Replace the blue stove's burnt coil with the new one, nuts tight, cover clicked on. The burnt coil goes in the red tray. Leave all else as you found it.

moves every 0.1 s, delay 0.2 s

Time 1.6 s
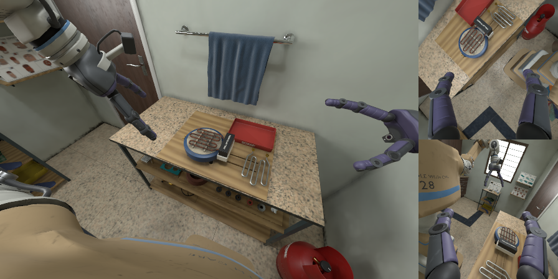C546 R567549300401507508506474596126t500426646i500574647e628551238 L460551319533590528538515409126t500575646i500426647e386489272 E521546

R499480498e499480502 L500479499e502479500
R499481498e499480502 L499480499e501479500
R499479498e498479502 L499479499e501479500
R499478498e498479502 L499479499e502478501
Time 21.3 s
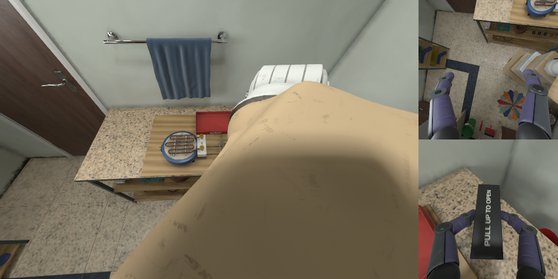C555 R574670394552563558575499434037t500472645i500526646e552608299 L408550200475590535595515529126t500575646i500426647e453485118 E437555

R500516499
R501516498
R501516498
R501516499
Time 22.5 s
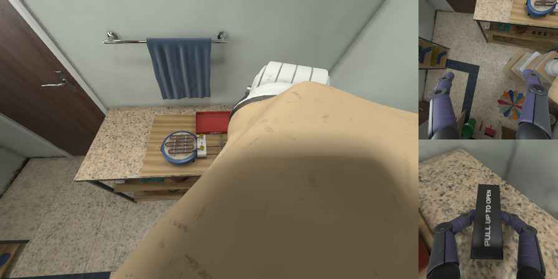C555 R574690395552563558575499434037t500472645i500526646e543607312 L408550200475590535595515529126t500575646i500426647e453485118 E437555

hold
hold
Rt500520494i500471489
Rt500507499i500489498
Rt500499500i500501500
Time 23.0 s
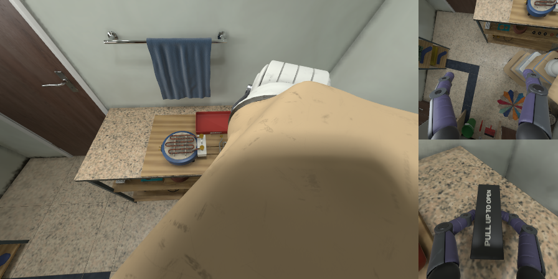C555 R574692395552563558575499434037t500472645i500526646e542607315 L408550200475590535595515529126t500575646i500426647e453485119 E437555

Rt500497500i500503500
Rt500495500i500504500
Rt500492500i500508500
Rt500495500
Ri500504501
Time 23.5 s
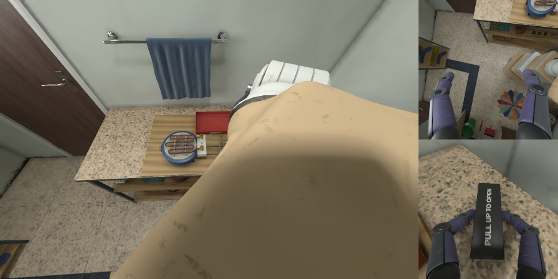C555 R574692394552563558575499434046t500468645i500530646e541607315 L408550200475590535595515529126t500575646i500426647e453485118 E437555

Rt500499501
hold
R501497498
R501488499500502502500
R501475499501504504500
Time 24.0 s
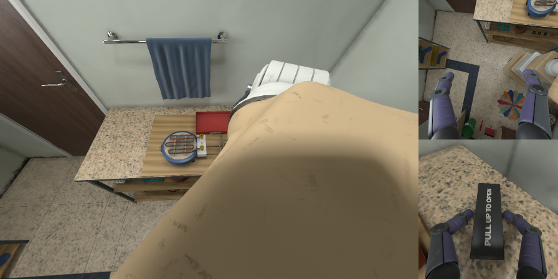C555 R574692394552563558575499434056t500463646i500536647e541607315 L408550200475590535595515529126t500575646i500426647e453485118 E437555

R501464499499506509500
R501457499497508514500e513501482
R499453499496510518500e508500493
R496452498494512520500e499500504
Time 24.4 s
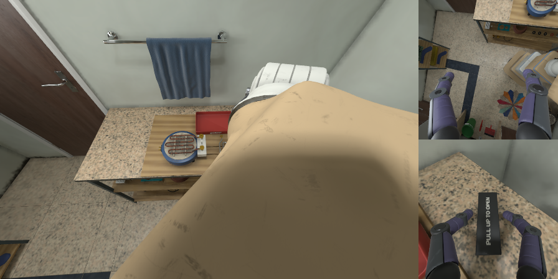C555 R574682395550567555572504430056t500463646i500536647e547608304 L408550200475590535595515529126t500575646i500426647e453485118 E437555

R485460491491514522500e492500515
R469471484488514522500e492498521
R457484479484510521500e495496524
R451495476482506520500
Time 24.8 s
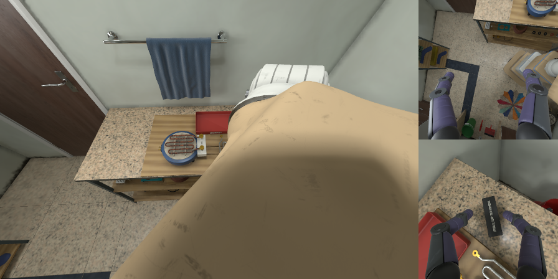C555 R571662392537584540556515418056t500463646i500536647e549609301 L408550200475590535595515529126t500575646i500426647e453485119 E437555

R450499473481503518500
R447500472482501516500
R447501472485500513500
R447501471489500509500
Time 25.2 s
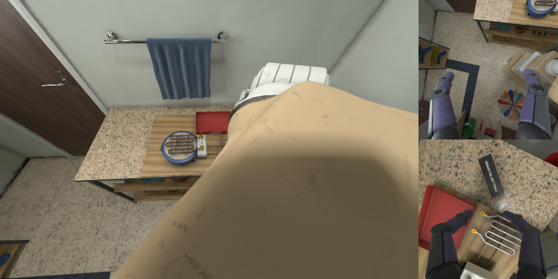C555 R550658381514598516543508410056t500463646i500536647e546609305 L408550200475590535595515529126t500575646i500426647e453485118 E437555

R445501470493500506500
R447501470
R447501469
R447502468
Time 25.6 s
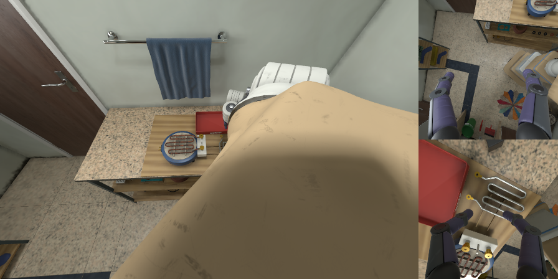C555 R526658369501600500543500410056t500463646i500536647e544609304 L408550200475590535595515529126t500575646i500426647e453485118 E437555

R448503470
R452504473
R464508480
R478512487
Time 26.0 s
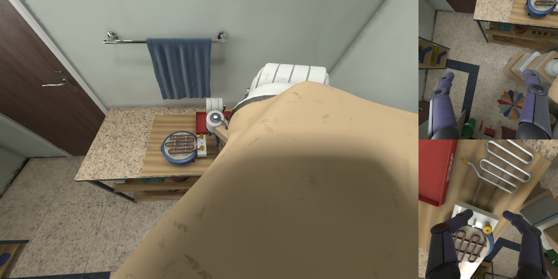C555 R503659356501600500543499410056t500463646i500536647e544609303 L408550200475590535595515529126t500575646i500426647e454485119 E437555

R490509493
hold
hold
hold
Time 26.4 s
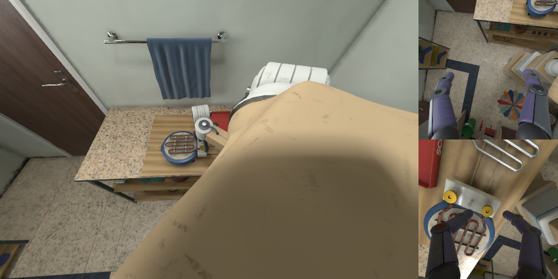C555 R492662350501600499543499410056t500463646i500536647e540610303 L408550200475590535595515529126t500575646i500426647e454485118 E437555

hold
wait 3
R501501498
hold
hold
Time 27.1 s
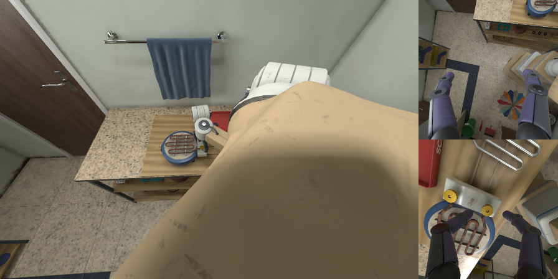C555 R492662350500600499543499409056t500463646i500536647e540610302 L408550200475590535595515529126t500575646i500426647e454485118 E437555

hold
R501506500t500511500i500489500
R500512500t500512500i500488500
R500513499t500503499i500495499
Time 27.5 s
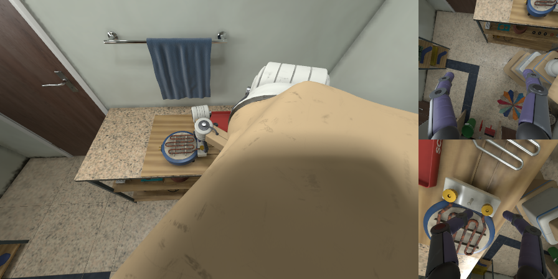C555 R491662350500600499543499409055t500463646i500535647e540610302 L408550200475590535595515529126t500575646i500426647e454485118 E437555

R501511499t500512497i500482495e482500507
Rt500506499i500492498
Rt500516496i500480494
Rt500497501i500506502
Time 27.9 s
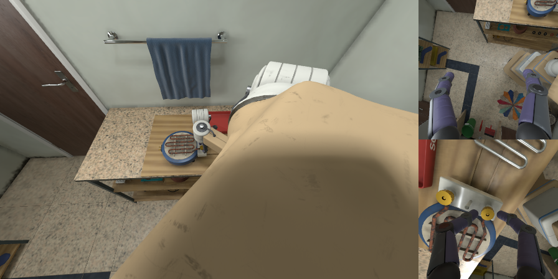C555 R491667350500600499542499409027t500477645i500520645e537610301 L408550200475590535595515529126t500575646i500426647e454485118 E437555

Rt500495502i500508503
Rt500502500i500497500
Rt500518493i500474489
Rt500530485i500457475
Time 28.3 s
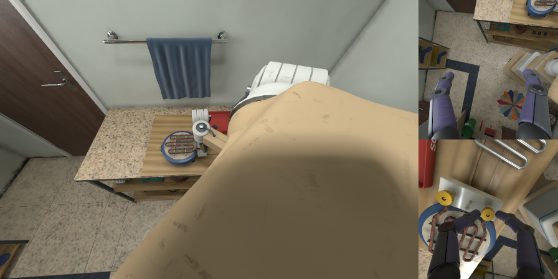C555 R491667350500600499543499409029t500477646i500522647e537610301 L408550200475590535595515529126t500575646i500426647e454485118 E437555

Rt500503500i500495499
Rt500515495i500478491
Rt500527487i500463478
Rt500531482i500457471
Rt500532482i500456471
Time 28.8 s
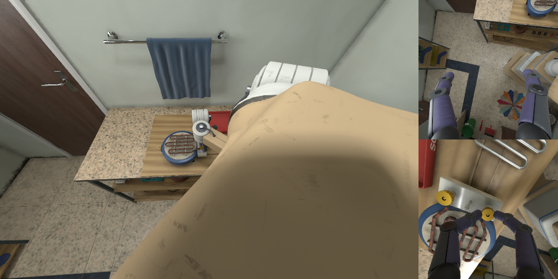C555 R491667350500600499542499409019t500481645i500517645e537610301 L408550200475590535595515529126t500575646i500426647e454485118 E437555

hold
hold
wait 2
R502500499500496500500
R502500499500477500500
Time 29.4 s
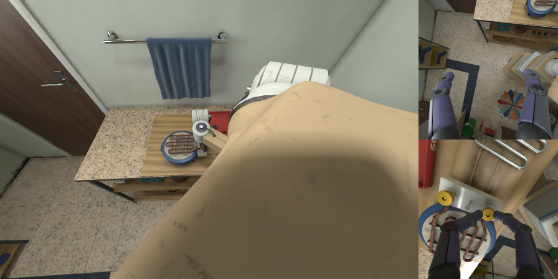C555 R491667350500600499542499409017t500483645i500516645e537610301 L408550200475590535595515529126t500575646i500426647e454485118 E437555

R501501499500456500500
R501500499500447501500
R502500499500444501500
R502500499500444501500
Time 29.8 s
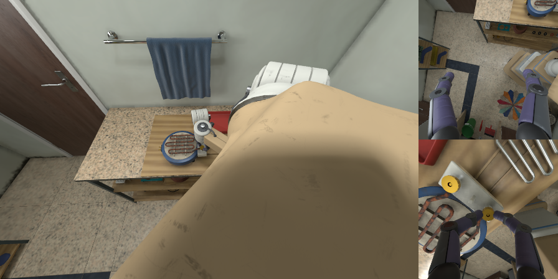C555 R491667350501600499577499436017t500483645i500516645e537610299 L409550200475590535595515529126t500575646i500426647e454485118 E437555

R501500498500444501500
R501500498500444500500
R502500498500444500500
R502500498500444501500
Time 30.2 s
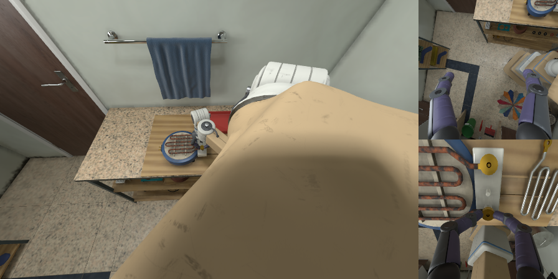C555 R491667350501600500599499515017t500483645i500516645e536611295 L408550200475590535595515529126t500575646i500426647e454485118 E437555

R502500498500444501500
R502500498500444500500
R502500499499444500500
R502500499499444500500
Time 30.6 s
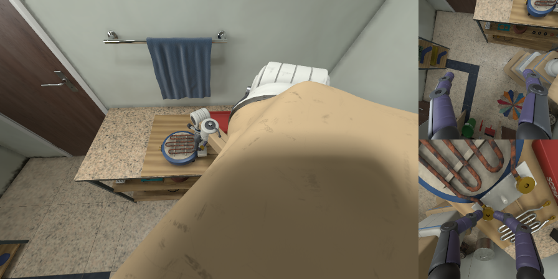C555 R491667350500600501555499583017t500483645i500516645e534611292 L409550200475590535595515529126t500575646i500426647e454485118 E437555

R502500499499445501500
R502500499499444501500
R502500499500444500500
R502500499500446500500
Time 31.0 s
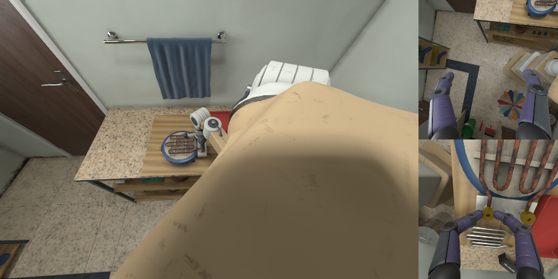C555 R491667350500600500474500597017t500483645i500516645e531611291 L409550200475590535595515529126t500575646i500426647e454485118 E437555

R502500499499445500500
R502500499499444500500e483497518
R502500499499445500500
R501500499499444500500
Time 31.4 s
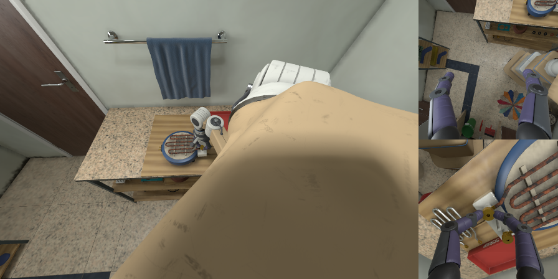C555 R491667350500600500411500546017t500483644i500517645e527611290 L409550200475590535595515529126t500575646i500426647e454485118 E437555

R501499499500444501500
R501499499500445501500
R501499499500445500500
R501498499500444500500
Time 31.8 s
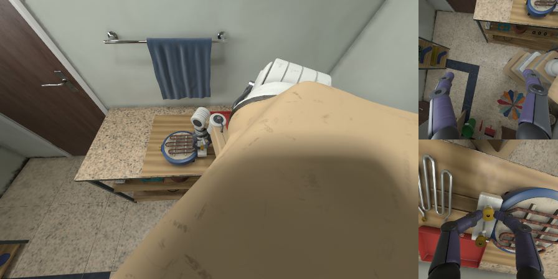C555 R491667350499600500406500465017t500483645i500517645e522610292 L409550200475590535595515529126t500575646i500426647e454485118 E437555

R501498499499444500500e495498517
R501498499499446500500
R501499499500445500500e502500515
R501499499501445501500e504501513
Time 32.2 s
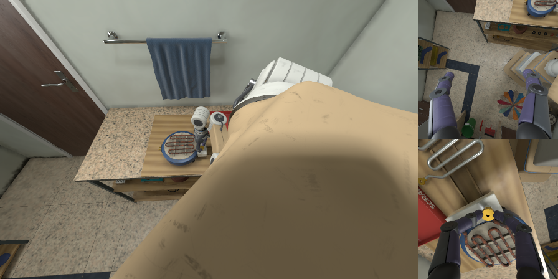C555 R491667350500600499464500407017t500483645i500516645e518609293 L409550200475590535595515529126t500575646i500426647e454485118 E437555

R501498498500445501500e503500513
R501498498500445500500e503499514
R501499499500448500500e503500514
R501499498500467501500
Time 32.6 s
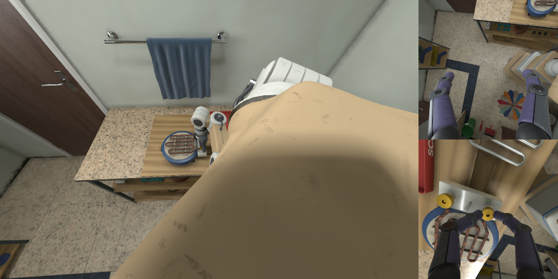C555 R491667350501600500544499410017t500482645i500516645e517609294 L409550200475590535595515529126t500575646i500426647e454485118 E437555

R501498498500489501500
hold
R501499498500500501500
hold
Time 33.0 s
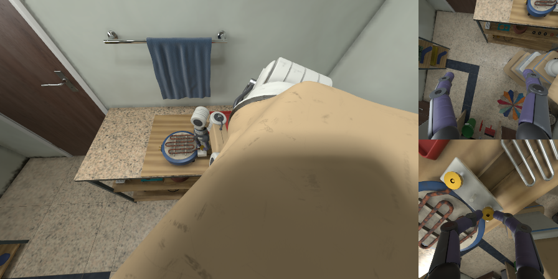C555 R491667350501600500576499435017t500483645i500516645e517609293 L409550200475590535595515529126t500575646i500426647e454485118 E437555

Rt500524488i500465480
Rt500509497i500487495
Rt500499500i500501500
Rt500497500i500503500
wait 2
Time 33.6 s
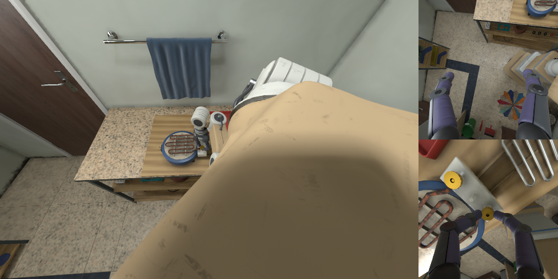C555 R491667350500600500576500435020t500481645i500517645e517609293 L409550200475590535595515529126t500575646i500426647e454485118 E437555

R501498500
hold
R501497500500504500500
R501496500500523500500
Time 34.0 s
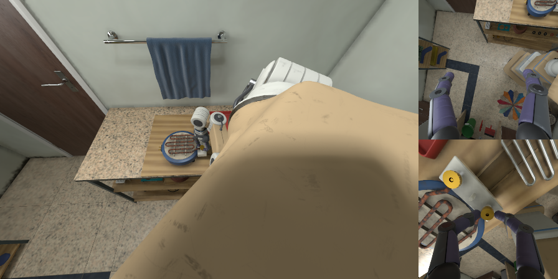C555 R491667350500600500576500435024t500478645i500519645e518609293 L408550200475590535595515529126t500575646i500426647e454485118 E437555

R501495500500544501500
R501496499500554501500
R501498500500556501500
R502500500500554500500
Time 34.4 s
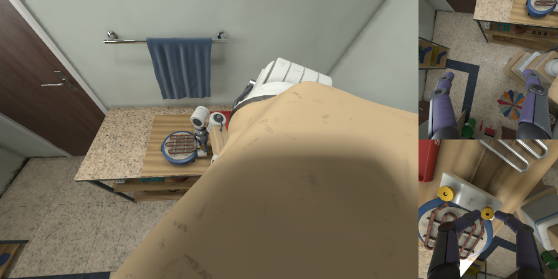C555 R491666350500600500540499408024t500478645i500519645e519609292 L409550200475590535595515529126t500575646i500426647e454485118 E437555

R501500500500554500500
R501500500500556500500t500501500i500502500
R501499500500556501500t500500501i500503501
R501499500501556501500
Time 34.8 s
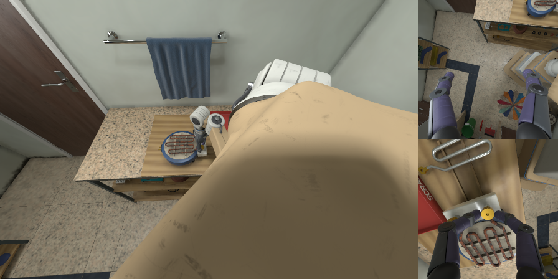C555 R491666350501600499459500409024t500478645i500519645e523610291 L408550200475590535595515529126t500575646i500426647e454485118 E437555

R501500499500554500500t500499501
R501501499500555500500t500499500
R502501500500555500500t500498500i500501500
R501500500500554501500
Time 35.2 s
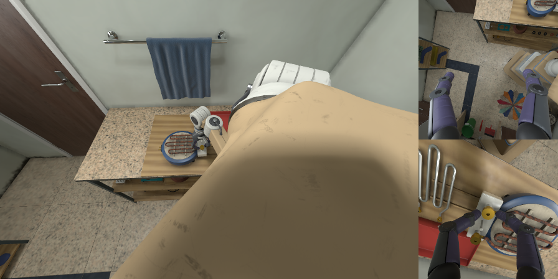C555 R491666350500600500405500470027t500478646i500522646e528611290 L408550200475590535595515529126t500575646i500426647e454485119 E437555

R501500499500556501500
R501500499500555500500
R501500499500556500500
R502501500501554500500
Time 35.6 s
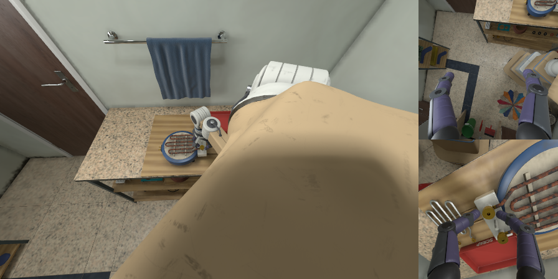C555 R491666350500600500414500551030t500476646i500522646e532611291 L408550200475590535595515529126t500575646i500426647e454485118 E437555

R501501500501555501500
R501501499500556501500
R501500499500554500500
R502500499500555500500
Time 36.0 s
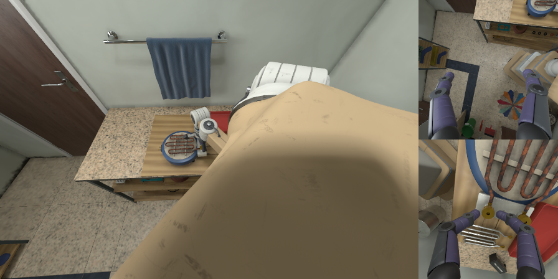C555 R491666350500600501480499598030t500476646i500523646e535611294 L408550200475590535595515529126t500575646i500426647e454485118 E437555

R502501499500556500500
R502501499500556500500
R501501499500555500500
R501501499500556501500
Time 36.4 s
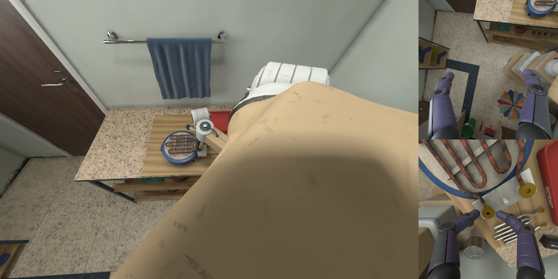C555 R491666350501600500559499581030t500476646i500523646e537611298 L408550200475590535595515529126t500575646i500426647e454485118 E437555

R502501500500556500500
R502500499500555500500
R501500499500556500500
R501500499500555500500
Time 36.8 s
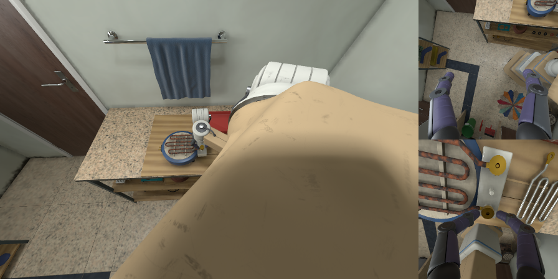C555 R491666350500600500600500510030t500476646i500523646e538610302 L408550200475590535595515529126t500575646i500426647e454485118 E437555

R502501500500555500500
R502503500500555500500e480498507
R502505499500551500500
R502504498500533500500
